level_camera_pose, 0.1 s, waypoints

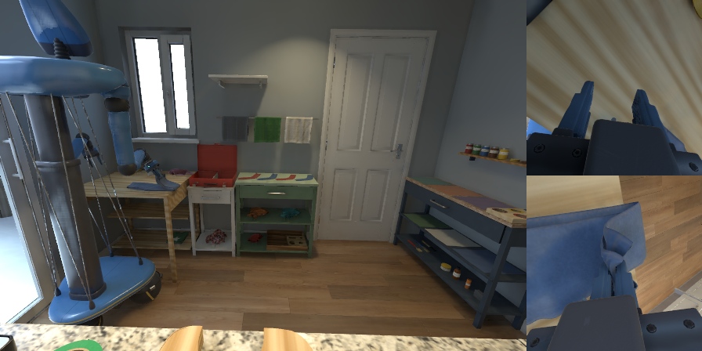R -775 462 1592, 54 84 5, 84 -54 -5, 7. L -1288 385 1648, 2 94 34, 79 -22 58, 50. Base. Camera 1319, 1 26 96, 100 -2 0
R306616648554584505584446495007 L178596662502594534579478558050 B500500500

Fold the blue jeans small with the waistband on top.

R303624648557582501582443496005 L178596662501594534578478558050
